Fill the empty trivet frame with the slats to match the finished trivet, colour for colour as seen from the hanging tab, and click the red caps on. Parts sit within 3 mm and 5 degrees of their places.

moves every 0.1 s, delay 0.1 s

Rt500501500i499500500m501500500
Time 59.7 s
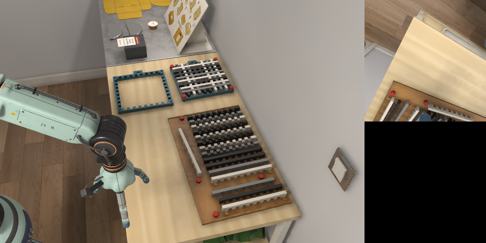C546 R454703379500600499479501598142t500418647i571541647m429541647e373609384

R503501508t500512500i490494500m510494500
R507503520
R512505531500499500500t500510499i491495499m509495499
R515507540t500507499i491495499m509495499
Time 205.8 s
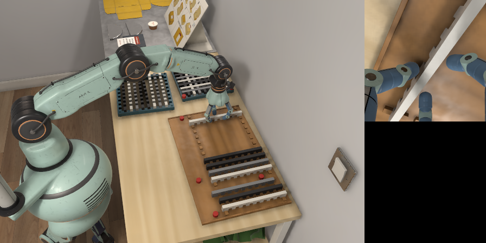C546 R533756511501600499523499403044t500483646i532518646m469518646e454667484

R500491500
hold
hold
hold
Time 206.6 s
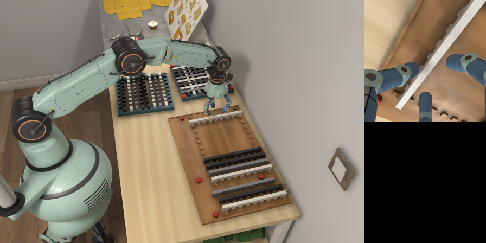C546 R530747514501600499529499404044t500483646i532518646m469518646e452662485

R466494532500483499500
R464496534500481499500
R463497534500480499500
R463499534500481499500
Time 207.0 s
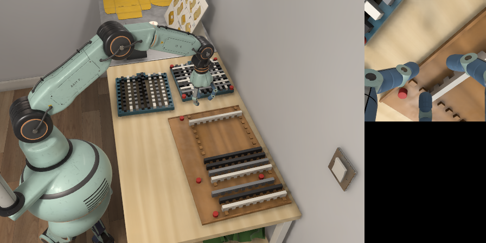C546 R516745528503600500553498415044t500483646i532518646m469518646e442651492

R463500535500481499500
R463500535499481499500
R463500534499481499500
R464500533500481500500
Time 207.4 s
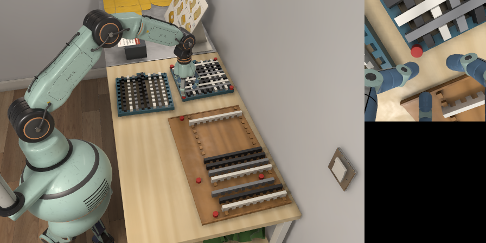C546 R500745544506600500575496435044t500483646i532518646m469518646e432645499

R464499534500481500500
R464500534499482499500
R464500535499481499500
R464500534500481499500
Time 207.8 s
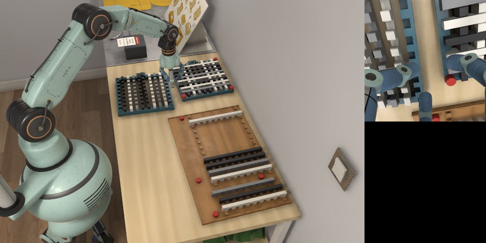C546 R482744561507600500592494462044t500483646i532518646m469518646e421642508

R463500534500481499500
R464501533499481499500
R464501534499481499500
R464502534499482499500
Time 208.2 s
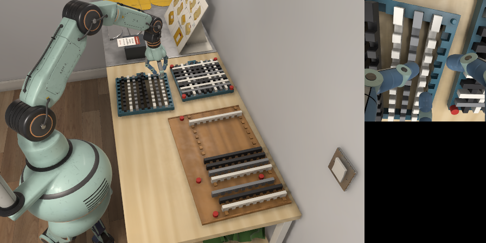C546 R469745574509600501599492487044t500483646i532518646m469518646e414642514

R467503532499483499500
R469504529499484499500
R478508520499488499500
R487511512500493499500
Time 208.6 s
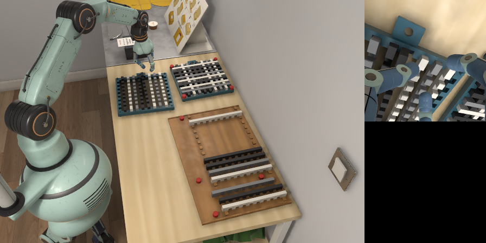C546 R455746587510599501599490511044t500483646i532518646m469518646e407646520

R495508506500497500500
hold
R500500500
hold
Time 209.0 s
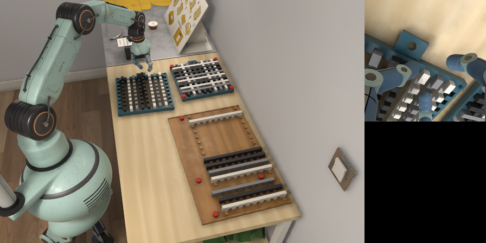C546 R453749590510599501598489516044t500483646i532518646m469518646e405648523

R500501499
R500505499
R500510498501500499500
R500511498
R501509498
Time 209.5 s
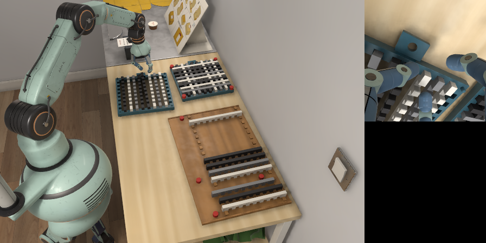C546 R453751589511599502598489516044t500483646i532518646m469518646e405648523

R501506497
R501503495
R501500495
R501499497
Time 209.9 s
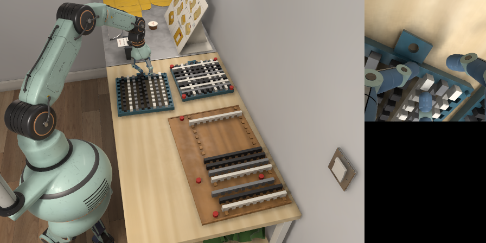C546 R453754588511599502598489516044t500483646i532518646m469518646e405649523

hold
R500500499
R498500501
R495499502
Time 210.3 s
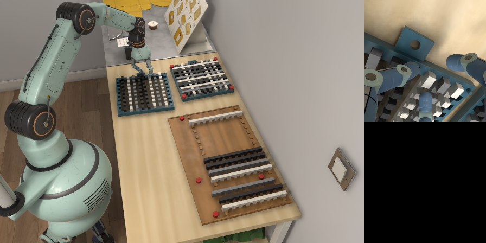C546 R453754587511599502598488516044t500483646i532518646m469518646e405648522

R491499500
R489499496
R491500492
R496501489
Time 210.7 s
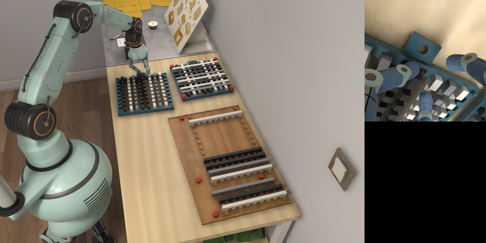C546 R449753586511599502598488516044t500483646i532518646m469518646e403645522

R501500490
R503500492
R504500496
R504500499
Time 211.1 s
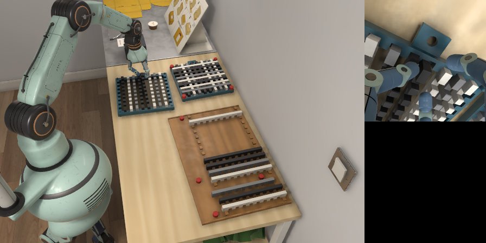C546 R450754582511599502598488516044t500483646i532518646m469518646e403643520

R504500501
R504500501
R504500501
R503500500
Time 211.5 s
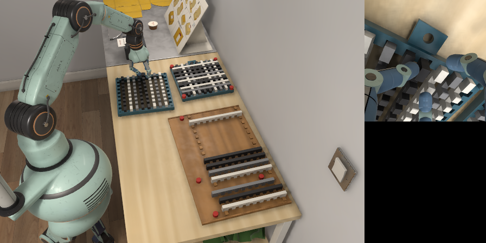C546 R451754583511599502598488516044t500483646i532518646m469518646e404644520

R503500500
R503500501
R503500501
R503500501
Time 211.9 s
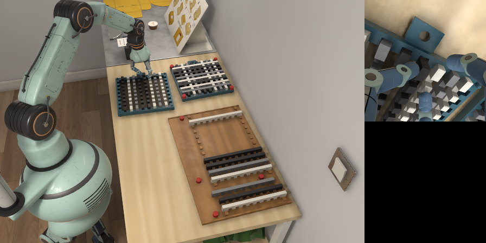C546 R453753583511599502598489516044t500483646i532518646m469518646e405645520

R500498501
R497495502
R494490507
R493487511
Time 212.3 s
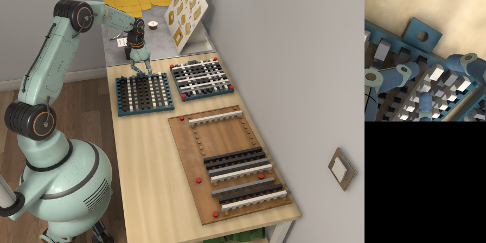C546 R452752584511599502598488516044t500483646i532518646m469518646e405644520

R495491508
hold
hold
hold
R503493498500498500500
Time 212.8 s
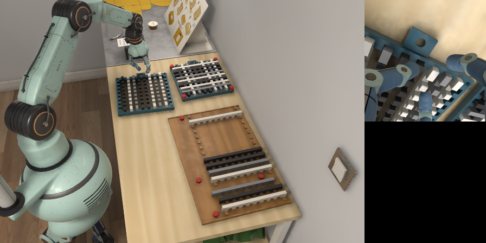C546 R451749587511599502598488516044t500483646i532518646m469518646e403644521

R507486494499496500500
R516489486499491501500
R525496478499487501500
R530500474498484501500
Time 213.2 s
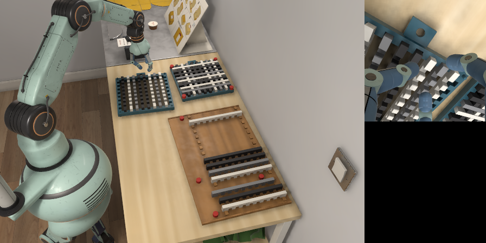C546 R454745584511599502597489523044t500483646i532518646m469518646e405642518

R531500473498482501500
R532500472498482501500
R533500471498482500500
R532500472498482500500
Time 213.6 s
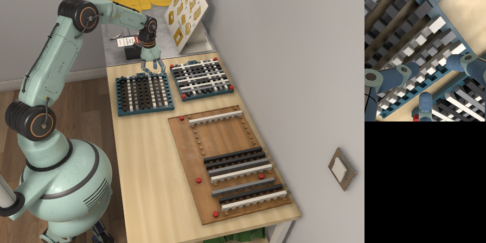C546 R467745571509600502588492547044t500483646i532518646m469518646e412640513

R532500472498482501500
R531500472498482501500
R532500471498482501500
R533500472499482500500
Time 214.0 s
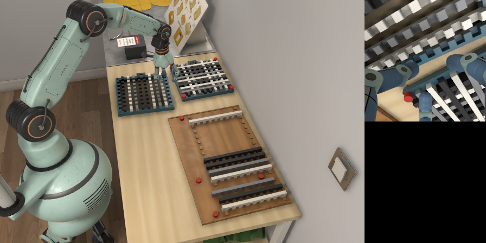C546 R481745559507600501572494569044t500483646i532518646m469518646e420640507

R532500472499482500500
R532500472498482501500
R532500472498482501500
R533500472499482501500
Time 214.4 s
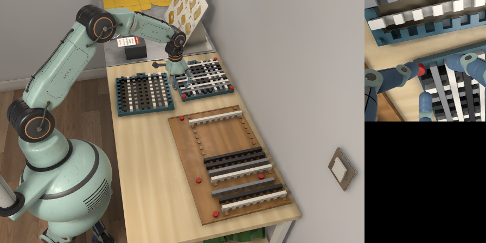C546 R495745546505600501551497586044t500483646i532518646m469518646e428642501

R533500471499482500500
R532500472499482500500
R532500472499482501500
R533501472499481501500
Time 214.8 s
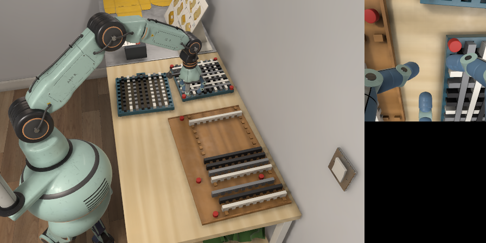C546 R508745533504600501526498596044t500483646i532518646m469518646e437646495

R533502472499482501500
R532503472499482500500
R532504471500482500500
R530504473500483501500
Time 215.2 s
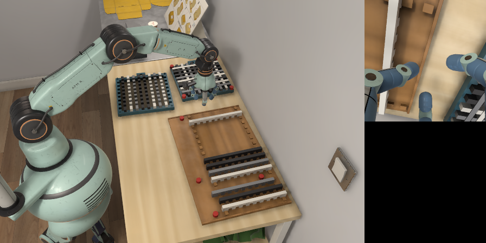C546 R522746521502600500499500600044t500483646i532518646m469518646e446653489

R527506477499485501500
R518511485499490500500
R509515492500495500500
R504510497
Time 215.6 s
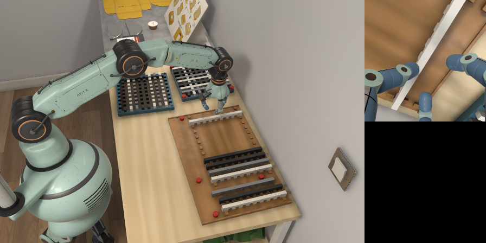C546 R533749511500600499478501597044t500483646i532518646m469518646e453664483

R501504499500499499500
hold
hold
Rt500504500i498499500m502499500
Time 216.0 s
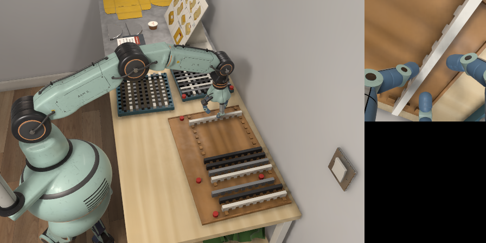C546 R534751510501600500475500597044t500483646i532518646m469518646e454665483

hold
Rt500503500
hold
hold
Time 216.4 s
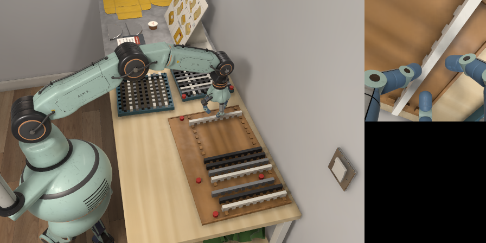C546 R534751510501600500475501597039t500487646i530517646m471517646e454665483

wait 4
R499505501500501500500
R498510501
R499512501
R500510501
R500508500
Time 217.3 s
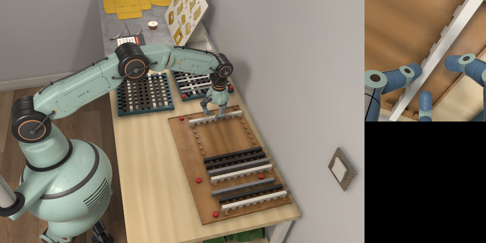C546 R533755510501600500476501597039t500487646i530517646m471517646e454666484

R500505500
R500503500
R500501500
hold
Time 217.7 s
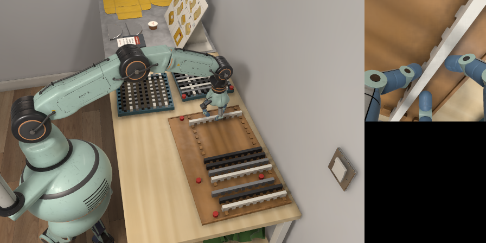C546 R533757510501600500476501597039t500487646i530517646m471517646e455668484

hold
Rt500505500i495497500m505497500
hold
hold
Rt500504499i497498500
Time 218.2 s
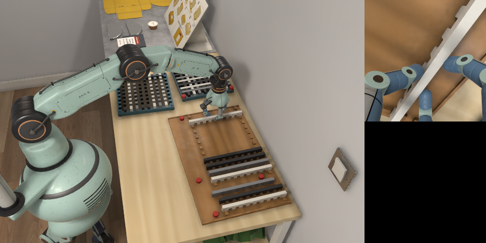C546 R533757510501600500476501597032t500490647i527516646m474516646e455668484

Rt500506498i496497500m502497500
Rt500508498i495496500m503496500
Rt500509498i495495500
Rt500510496i495494499m504495500
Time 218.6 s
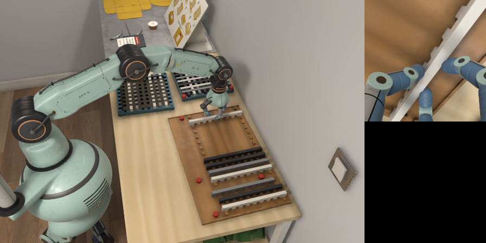C546 R533757510501600500476501597029t500491647i524515647m475515647e455667484

Rt500510495i496493498m504494499
hold
hold
R500491500
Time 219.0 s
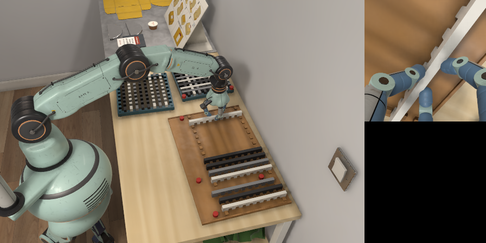C546 R533757510501600500476501597028t500492648i524515648m476515648e455667484

R499481501
R492475507
R482475513500501500500
R471480522
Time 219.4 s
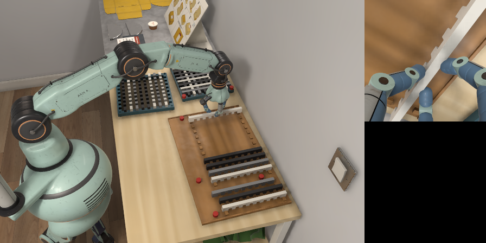C546 R531749512501600500476500597028t500492648i524515648m476515648e451660485

R463489528
R458494532500501501500
R458497532
R458499532500501500500
